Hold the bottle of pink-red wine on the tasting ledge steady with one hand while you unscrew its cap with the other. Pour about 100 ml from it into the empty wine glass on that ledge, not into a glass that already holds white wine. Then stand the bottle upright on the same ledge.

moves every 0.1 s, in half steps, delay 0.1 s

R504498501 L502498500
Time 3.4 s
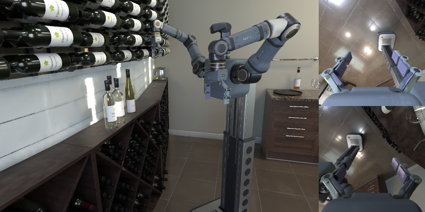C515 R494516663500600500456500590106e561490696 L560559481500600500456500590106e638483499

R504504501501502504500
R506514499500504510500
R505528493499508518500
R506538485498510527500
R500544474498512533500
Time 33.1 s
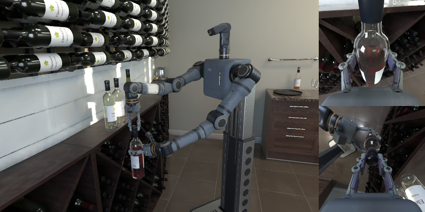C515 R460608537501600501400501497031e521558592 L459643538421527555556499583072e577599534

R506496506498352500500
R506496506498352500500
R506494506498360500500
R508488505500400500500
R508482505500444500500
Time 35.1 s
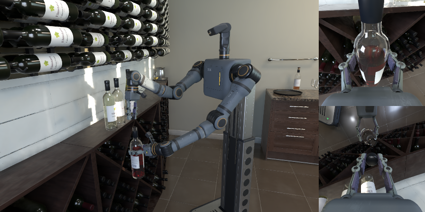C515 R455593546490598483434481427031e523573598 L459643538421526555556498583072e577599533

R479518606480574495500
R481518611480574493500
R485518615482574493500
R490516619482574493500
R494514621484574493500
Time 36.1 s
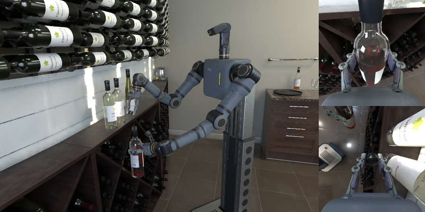C515 R449600593473593476406481529031e524595636 L458641539422526556558498581072e576598533

R485502613491574485500 L472394536500520504500
R469504612493574482500 L472386538500522502500
R453510611495574482500 L474380538500522502500
R443520606495570484500 L477380540500522502500
R448538592495560486500 L478382537500520504500
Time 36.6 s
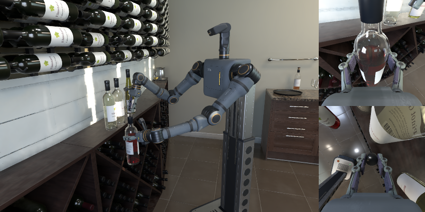C515 R444602616473595484432493573031e522591657 L452622546430526567569499573072e569591533

R459554571495546492500 L483386539500520504500
R475564546498530496500 L486396535500516502500
R490566527500516498500 L492406529500514502500
R501554510 L495422522500512502500
R506542502500502500519 L499440516
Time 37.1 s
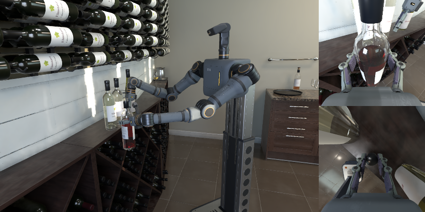C515 R435611630476596489458500591031e521588662 L447603553439526575577499564072e561582533

R506522498500500502500 L503460510
L504476504500502502500
R506500500
hold
hold
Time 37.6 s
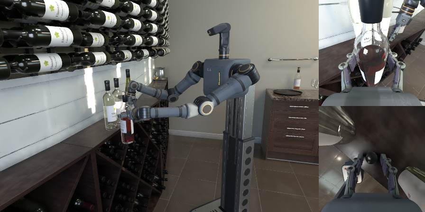C515 R435619630476596489459500591049e522590662 L446594556442526577580500560072e558578533

R506492502 L510492499500500500500
R510468501
R516442499496498502500
R527422484487488511500
R538418467475478520500
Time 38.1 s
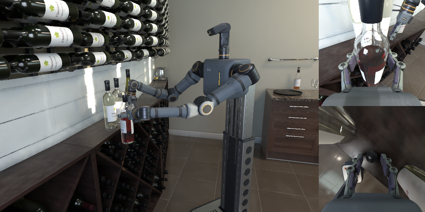C515 R436615630475596489459500591050e522589663 L446594556442526578580499560072e558578533

R549436447464466528500
R554458430456458533500 L508490501
R561480414450452535500
R564490404448452537514
R566496400446454540500
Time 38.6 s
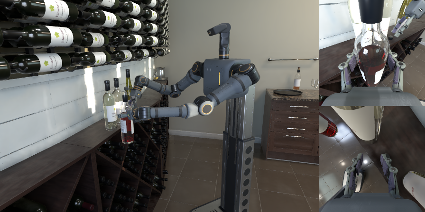C515 R444604620464585461439510578050e530585682 L446594556442526578580499560072e558578533

R564498400447458542530
R556500404445464546500
R544500409445472550536
R532500414449480549500 L508492499
R522500414453488547516
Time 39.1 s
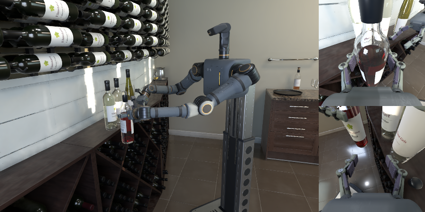C515 R455605599460552424416512553084e542585692 L446594556442526578580499560072e558577533

R516498409459492541500
R510496405462494535500
R500496408474496526500
R493500416483498517500
R489500431491498509500
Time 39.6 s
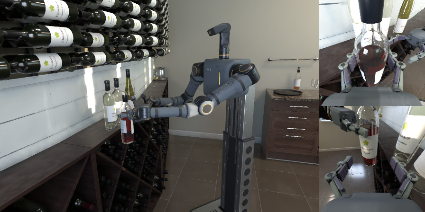C515 R457605581456516412410502544100e552604673 L446594556442526578580499560072e558578533

R490500447
R496498468
hold
R504496496
hold
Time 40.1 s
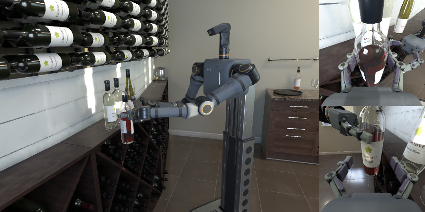C515 R454606571457511411410500544100e552609659 L446594556442526578580499560072e558578533

hold
hold
hold
hold
L510490497
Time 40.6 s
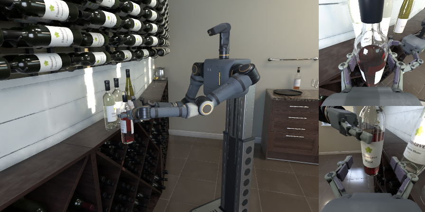C515 R454606571457511411410500544100e552609659 L446594556442526578580499560072e558578533

R506496498
hold
hold
hold
L508492499
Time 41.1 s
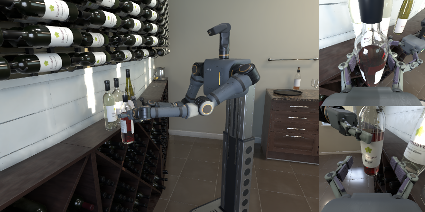C515 R454606570457511411410500544100e552609659 L446594556442526578580499560072e558578533

hold
R501498492
R495500478
R485502459
R476504441
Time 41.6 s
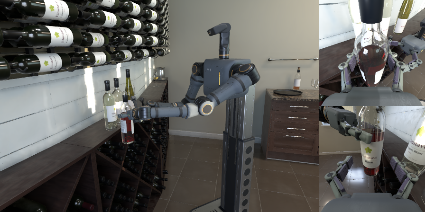C515 R454606569457511411410500544100e551609657 L446594556442526578580499560072e558578533

R474504434
R474504434502498500500
R480502445
R485500457
R492500472
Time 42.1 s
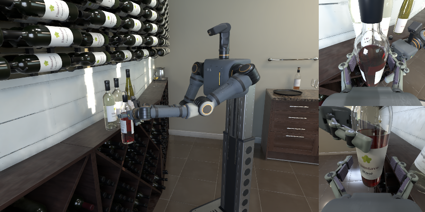C515 R448608557457511410410500543100e546609643 L446594556442526578580499560072e558578533

hold
hold
hold
R506494500500500500460
R506494500500500500460
